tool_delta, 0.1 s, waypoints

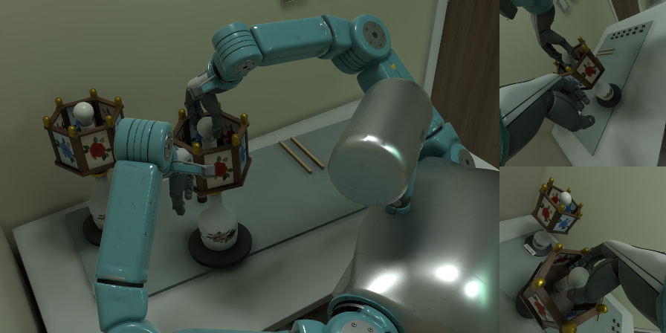R -111 582 909, 0 100 0, -57 0 82, 53, tips 15 13 124, 24 81 126, 6 81 125. L -147 615 720, 0 100 0, -2 0 -100, 24, tips 15 -27 124, 24 -66 125, 6 -66 125. Base. Camera 927, -3 60 80, 100 5 0

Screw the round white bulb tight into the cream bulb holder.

R500500490499500498499t500500500i500500500m500500500 L499500500500500500501t500501500i500499500m500499500 B500500500
